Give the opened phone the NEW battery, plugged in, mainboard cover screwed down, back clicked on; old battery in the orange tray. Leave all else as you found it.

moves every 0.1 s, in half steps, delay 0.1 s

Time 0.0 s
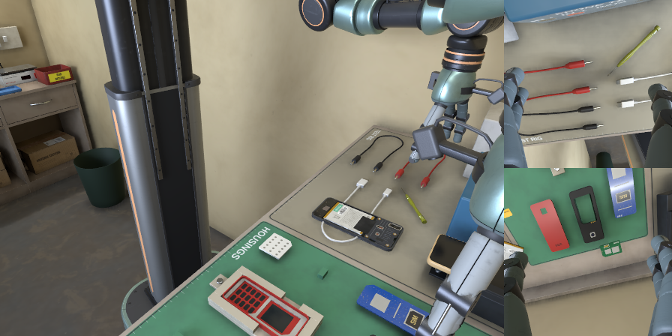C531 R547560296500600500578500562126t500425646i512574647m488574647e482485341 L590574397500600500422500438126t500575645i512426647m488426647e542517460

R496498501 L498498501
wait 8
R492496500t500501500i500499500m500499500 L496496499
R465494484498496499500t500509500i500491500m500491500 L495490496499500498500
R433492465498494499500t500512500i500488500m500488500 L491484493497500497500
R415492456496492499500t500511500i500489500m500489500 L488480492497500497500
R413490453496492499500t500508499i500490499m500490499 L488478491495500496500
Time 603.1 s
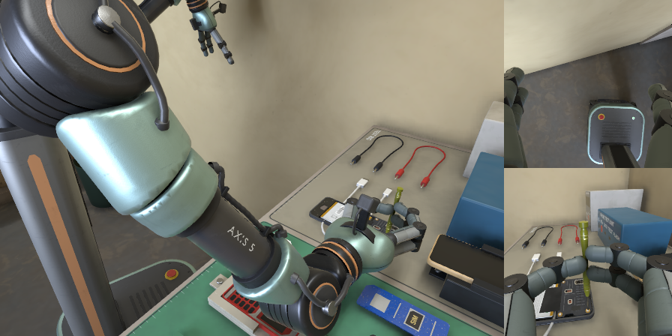C531 R556580352572502569569498428000t500490630i512506631m488506631e467515312 L474560526531593521555500416126t500575645i512426647m488426647e397545477

R498504499
hold
hold
hold
R496504499500518500500
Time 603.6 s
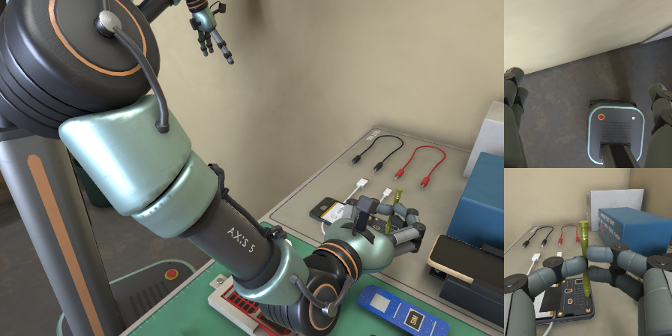C531 R556581352572501569569498428000t500490630i512506631m488506631e467516313 L474560526531593521555500416126t500575645i512426647m488426647e397545477

R494504500500536500500
R492504500499546502500
R494504500499548502500
R496504501499546502500
R496504501499546502500
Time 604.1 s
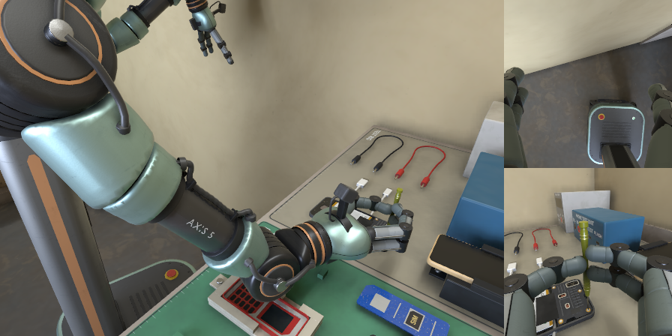C531 R556581352591501543543498409000t500490630i512506631m488506631e459516313 L473560526531593521555500416126t500575645i512426647m488426647e397545477

R496504501499546502500
R496504501499546502500
R496504501500546500500
R496504501500548500500
R498504501501546502500
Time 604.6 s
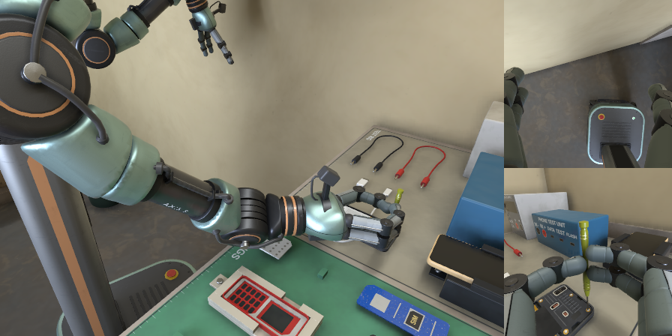C531 R556581351600501504504498400000t500490630i512506631m488506631e449523321 L473560526531593521555500416126t500575645i512426647m488426647e397545477

R497504503501548502500
R497504503499546502500
R497504503500548500500
R498504501500546500500
R498504501500548500500
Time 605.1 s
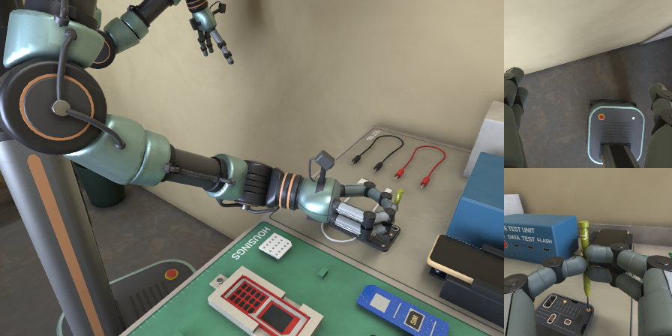C531 R555581351593501464464499407000t500490630i512506631m488506631e446533336 L474560526531593521555500416126t500575645i512426647m488426647e397545477

R499504502501548502500
R499502502501544502500
R500498500502528501500
R499494498500512500500
R499490498t500517489i500483487m500481483
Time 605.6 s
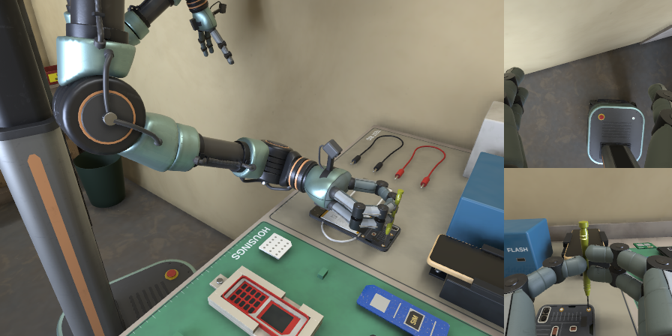C531 R555581351577502436436499423000t500490630i512506631m488506631e451541351 L474560526531593521555500416126t500575645i512426647m488426647e397545477

R499486498500494500500
R499488496501462498500
R498492493501428498500
R496496493500410500500
R497498495500408500500
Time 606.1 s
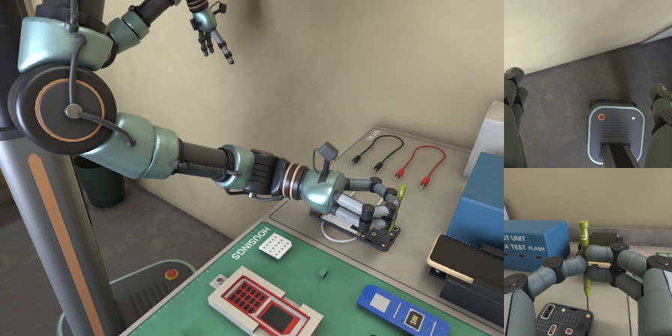C531 R556578351593501464464499407000t500490630i512506631m488506631e446535339 L474560526531593520555500416126t500575645i512426647m488426647e397545477

R501500498500410500500
R502502499500414500500
R502500499500420500500
R502498499500422500500
R502498501500422500500
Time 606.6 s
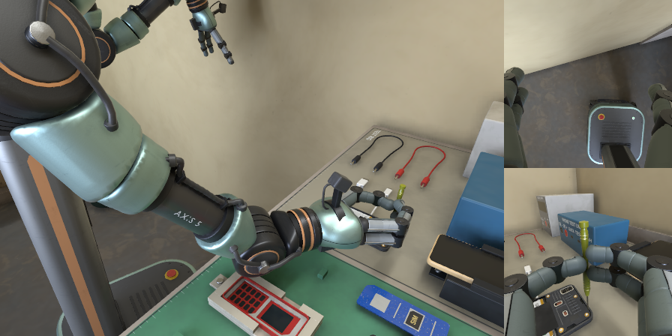C531 R556579351592501539539498408000t500490630i512506631m488506631e456516313 L474560526531593521555500416126t500575645i512426647m488426647e397545477

R501498502500424500500
R499500502499432502500
R498502501499446502500
R498502501501466502500
R497500503
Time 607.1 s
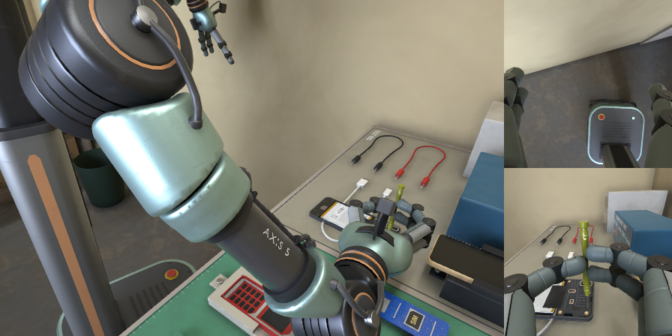C531 R556579352556502583583498444000t500490630i512506631m488506631e473515314 L474560526531593521555500416126t500575645i512426647m488426647e397545477

R495498503
hold
hold
hold
R499500502498500499500
R498502501
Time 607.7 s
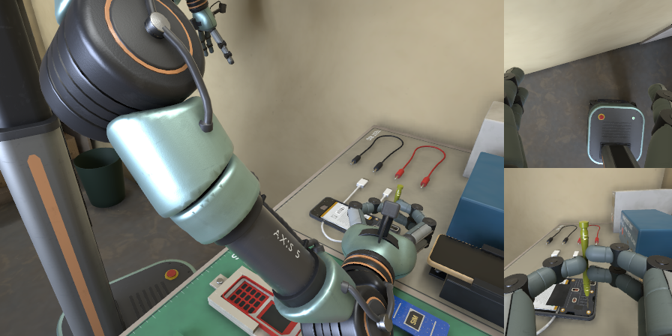C531 R556579352553501585585499447000t500490630i512506631m488506631e475517315 L474560526531593521555500416126t500575645i512426647m488426647e397545477

R498504501498500499500
R498504501
R498504501
R498506501
hold
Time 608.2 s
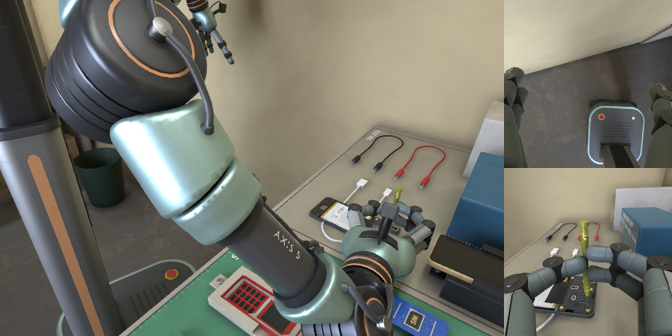C531 R556581353553502585585498447000t500490630i512506631m488506631e476518316 L474560526531593521555500416126t500575645i512426647m488426647e397545477

hold
hold
hold
R496504499500518500500
R494504498500536500500
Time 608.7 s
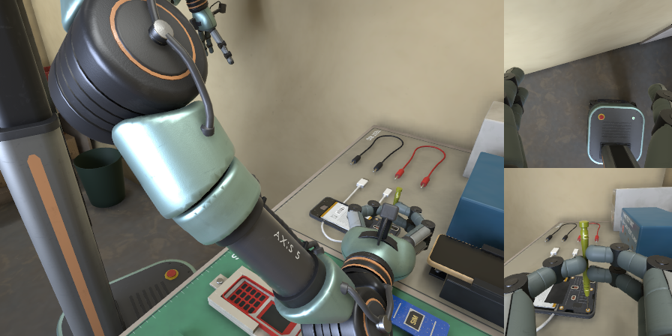C531 R556581353554502584584498446000t500490630i512506631m488506631e476518317 L474560526531593521555500416126t500575645i512426647m488426647e397545477

R490504497500546500500
R492504498500546500500
R494504500499546502500
R496504501499548502500
R496504501499546502500
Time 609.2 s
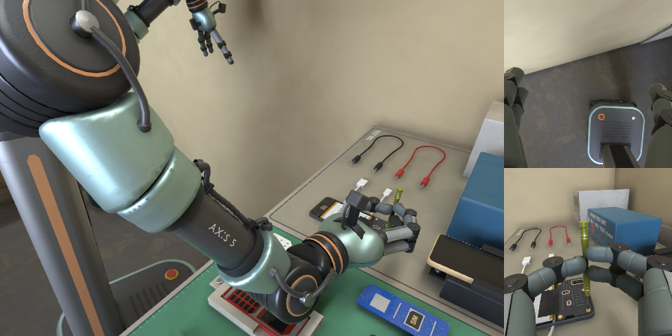C531 R556581352582502557557498418000t500490630i512506631m488506631e464515312 L474560526531593521555500416126t500575645i512426647m488426647e397545477

R494504500499548502500
R496504501499546502500
R496504501499546502500
R496504501499546502500
R496504501499546502500
